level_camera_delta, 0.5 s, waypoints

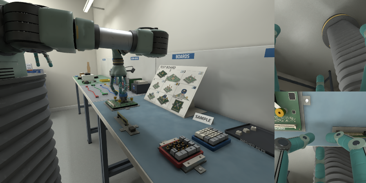R -100 170 745, 2 100 1, 1 1 -100, 24, tips 0 -20 147, 17 10 146, -17 10 146. L -571 17 772, 0 100 0, 100 0 -1, 142, tips 0 82 147, 71 -41 147, -71 -41 147. Base. Camera 300, 0 22 97, 100 1 0

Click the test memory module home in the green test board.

R503502451499399494501t500500500i500500500m500500500 L500500499 B501500500
